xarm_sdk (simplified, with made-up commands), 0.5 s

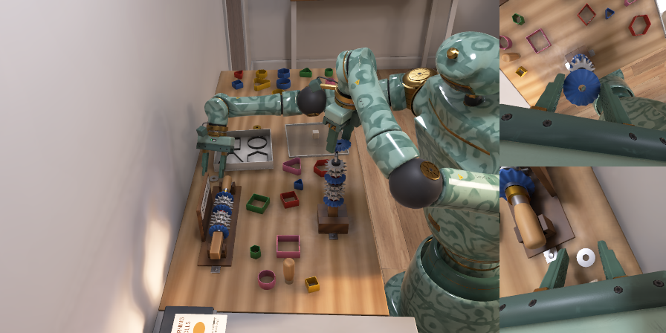R 738 -345 30, 27 48 -84, 88 -48 0, 45. L 443 -54 284, 8 -13 -99, -83 -55 1, 54. Base. Camera 818 816 937, -13 -78 -61, -97 22 -6
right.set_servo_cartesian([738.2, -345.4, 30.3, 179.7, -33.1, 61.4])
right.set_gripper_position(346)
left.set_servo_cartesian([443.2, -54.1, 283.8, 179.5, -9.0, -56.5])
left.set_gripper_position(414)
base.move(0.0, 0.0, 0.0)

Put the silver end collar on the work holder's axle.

right.set_servo_cartesian([738.2, -346.6, 15.2, 179.5, -33.6, 55.2])
left.set_servo_cartesian([447.8, -63.1, 266.3, 179.6, -9.0, -56.9])
left.set_gripper_position(337)
